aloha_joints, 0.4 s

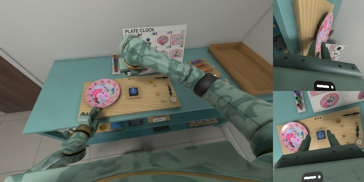R joints 62 14 -61 106 84 -135 -64, 505 -42 202, 45 0 -89, 2 -100 1, 55. L joints -3 45 -48 128 -23 -60 0, 382 176 62, 89 -15 -43, 43 -7 90, 18. Torso joints 356. Base. Head -8 56. Camera 130 -10 581, 56 -8 -83, -14 -99 0
[-0.055, 0.781, -0.842, 2.229, -0.410, -1.049, -0.008, 0.16, 1.090, 0.252, -1.056, 1.850, 1.474, -2.361, -1.120, 0.50, 0.356, 0.000, 0.000, 0.000, -0.137, 0.973]

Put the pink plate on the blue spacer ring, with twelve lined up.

[-0.021, 0.752, -0.849, 2.166, -0.414, -1.016, -0.012, 0.16, 1.090, 0.252, -1.056, 1.849, 1.473, -2.359, -1.122, 0.50, 0.356, 0.000, 0.000, 0.000, -0.137, 0.973]
